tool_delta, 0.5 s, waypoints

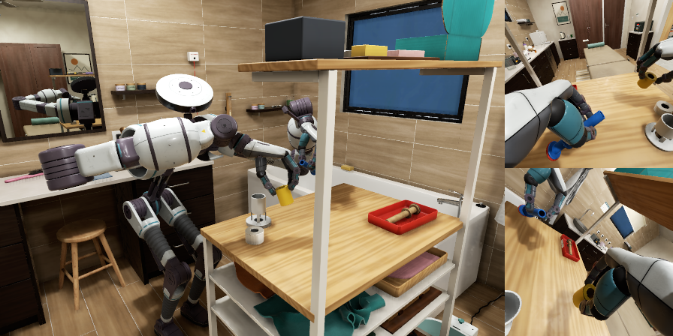R 86 341 964, 31 93 -21, 95 -30 7, 34, tips 22 28 153, 29 82 154, 6 83 155. L 205 340 1216, -28 92 -28, -71 0 71, 16, tips 22 -40 153, 29 -76 154, 6 -76 155. Camera 519, -1 28 96, 100 2 0

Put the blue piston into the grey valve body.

R500500500500500500485t500515497i500492498m500493498 L623515485505583495486t502478492i500514495m500509497
